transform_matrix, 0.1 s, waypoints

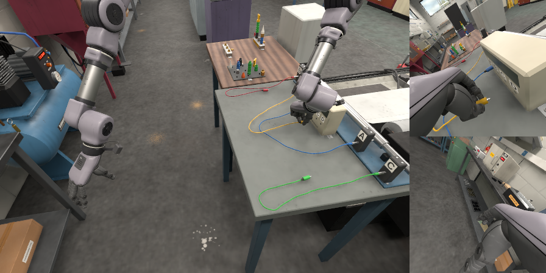R 613 -100 103, 0 0 -100, 100 0 0, 96, tips 15 -12 123, 26 105 124, 5 106 125, -16 106 122, -40 102 103. L -95 349 69, -8 8 -99, 73 68 0, 8, tips 14 -35 124, 21 -57 126, 5 -59 124, -12 -42 56, -28 -39 51. Base. Camera 707 436 702, -56 -44 -70, -57 82 -6
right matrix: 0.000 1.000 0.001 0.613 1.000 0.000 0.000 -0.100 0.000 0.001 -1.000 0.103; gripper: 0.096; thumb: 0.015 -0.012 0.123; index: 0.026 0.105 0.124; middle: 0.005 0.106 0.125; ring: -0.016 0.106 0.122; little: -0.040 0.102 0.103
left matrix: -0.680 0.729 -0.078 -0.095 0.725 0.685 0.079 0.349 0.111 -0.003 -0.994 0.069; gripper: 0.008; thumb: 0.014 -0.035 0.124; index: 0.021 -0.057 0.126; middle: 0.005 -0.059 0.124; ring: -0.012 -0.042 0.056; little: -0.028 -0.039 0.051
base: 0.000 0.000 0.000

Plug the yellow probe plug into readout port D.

right matrix: 0.000 1.000 0.000 0.612 1.000 0.000 0.000 -0.100 0.000 0.000 -1.000 0.103
left matrix: -0.682 0.728 -0.077 -0.089 0.723 0.686 0.080 0.358 0.111 -0.001 -0.994 0.068; gripper: 0.000; thumb: 0.017 -0.053 0.117; index: 0.020 -0.046 0.122; middle: 0.005 -0.053 0.122; little: -0.027 -0.039 0.051
base: 0.001 0.000 -0.001
